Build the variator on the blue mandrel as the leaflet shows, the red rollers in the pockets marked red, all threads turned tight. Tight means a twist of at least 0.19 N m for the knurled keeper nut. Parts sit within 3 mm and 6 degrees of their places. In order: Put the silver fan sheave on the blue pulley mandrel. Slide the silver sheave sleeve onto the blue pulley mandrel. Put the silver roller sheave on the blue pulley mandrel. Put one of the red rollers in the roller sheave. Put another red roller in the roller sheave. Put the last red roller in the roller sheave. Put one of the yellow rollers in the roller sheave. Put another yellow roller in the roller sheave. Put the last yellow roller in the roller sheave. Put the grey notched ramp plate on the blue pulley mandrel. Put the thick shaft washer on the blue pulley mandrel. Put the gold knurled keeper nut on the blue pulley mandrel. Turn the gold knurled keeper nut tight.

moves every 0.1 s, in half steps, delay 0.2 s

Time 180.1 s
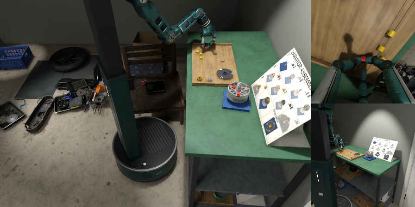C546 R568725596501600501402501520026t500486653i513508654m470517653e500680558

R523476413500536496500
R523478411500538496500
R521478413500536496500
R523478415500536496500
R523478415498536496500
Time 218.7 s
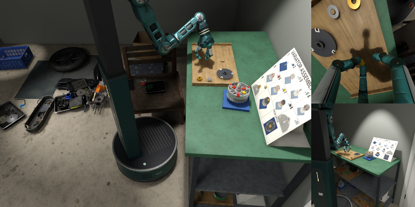C546 R561720554506600503450501586026t500485653i530518653m487507653e492687543

R526470405504494502500
R526470405504494502500
R526470407504494502500
R526470405504492502500
R526470405504492502500
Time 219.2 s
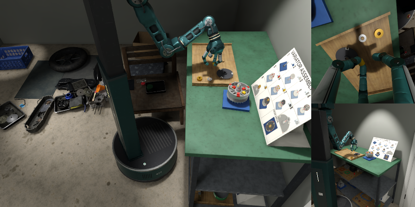C546 R569711526502600508445495583026t500485653i530518653m487507653e501685532

R526470405504492502500
R526472405506490502500
R526472405506488502500
R526470407504488500500
R526470407504488500500
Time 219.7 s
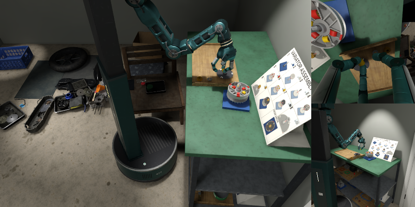C546 R575703502499599513438489578026t500485653i530518653m487507653e509680522

R524472409506486500500
R521478419506488498500
R518488435504490498500
R513514457502492500500
R505540476
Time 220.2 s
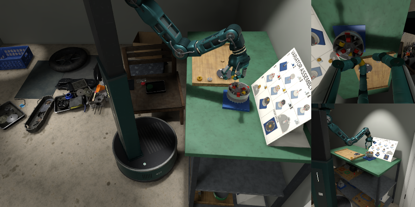C546 R583696477496598519429484568026t500485653i530518653m487507653e520668504

R503556490
R500560498
R500550500
R500532500
R500516500
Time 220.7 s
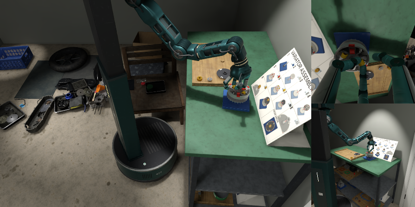C546 R583709473495598519428483567026t500485653i530518653m487507653e518669503

hold
hold
hold
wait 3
R498504502
R498508502
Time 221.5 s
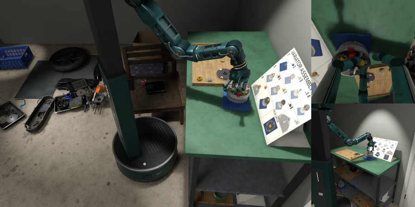C546 R583712473495598519428484567026t500485653i530518653m487507653e517670504

R498508502
R500506500
hold
R500502500498500498500
R500502498
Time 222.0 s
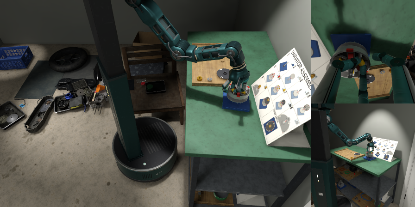C546 R583714474495598519428484567026t500485653i530518653m487507653e516671504

hold
R500500498498500500500
R500500500496500500500
R500502504488500497500
R498502508480500497500
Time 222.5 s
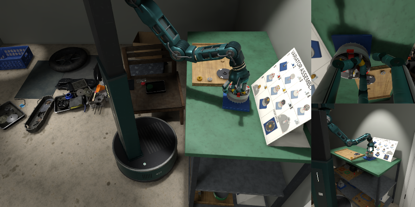C546 R583714473496599516427486567026t500485653i530518653m487507653e516672505

R498502508478500497500
R500502508480500495500
R498502506488500497500t500501499m501500499
Rt500502499
R500500498t500503499m501499498
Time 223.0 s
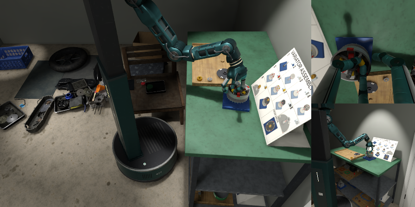C546 R583715474500600500427500569026t500485653i530518653m487507653e512676510

Rt500505498m503498497
Rt500496499m500500498
Rt500493498m499500499
Rt500494497m498501500
Rt500493499m498501502
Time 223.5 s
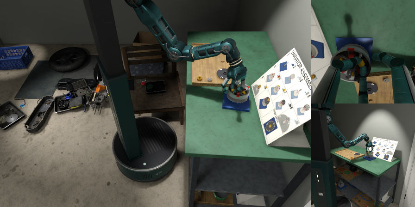C546 R583715474500600500427500569030t500482652i530518653m486508652e512676511

Rt500498501m498501501
Rt500501502
Rt500505503
Rt500507502
Rt500502501
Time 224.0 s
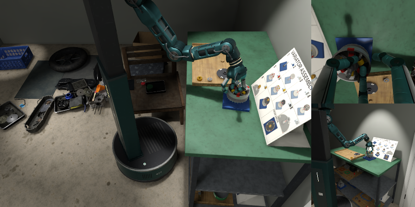C546 R583715474500600500427500569033t500479652i530518653m483510653e512676511

Rt500499500
Rt500497499
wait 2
R500472502
R502446502
R510442507
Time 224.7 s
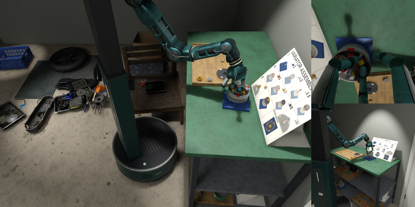C546 R583715474500600500427500569033t500480652i530518653m483510653e512676511

R517452515
R531468524
R536484530
R532492526
R521496517
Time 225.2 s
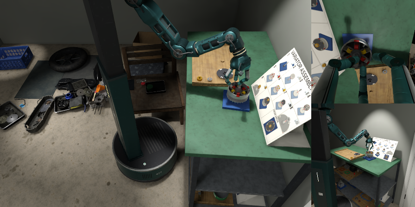C546 R588702478500600500427500569033t500480652i530518653m483510653e519671511

R509498509
hold
hold
hold
Rt500497501i502501501m497502501
